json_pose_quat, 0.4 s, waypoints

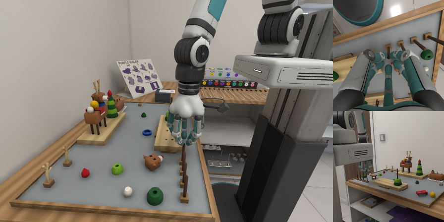R 403 260 983, 0 0 -100, 94 33 0, 21, tips 0 -18 147, 17 -6 147, 11 15 147, -11 16 147, -17 -6 147. Base. Camera 444 677 1249, 4 -92 -39, -100 -6 3
{"arm": {"position": [0.403, 0.260, 0.983], "rotation": [0.001, -0.579, -0.816, 0.000], "gripper": 0.021, "thumb": [0.000, -0.018, 0.147], "index": [0.017, -0.006, 0.147], "middle": [0.011, 0.015, 0.147], "ring": [-0.011, 0.016, 0.147], "little": [-0.017, -0.006, 0.147]}, "base": [0.000, 0.000, 0.000]}

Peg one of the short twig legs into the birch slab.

{"arm": {"position": [0.404, 0.260, 0.951], "gripper": 0.015, "thumb": [0.000, -0.015, 0.145], "index": [0.013, -0.004, 0.145], "middle": [0.009, 0.012, 0.145], "ring": [-0.008, 0.012, 0.145], "little": [-0.013, -0.004, 0.145]}}
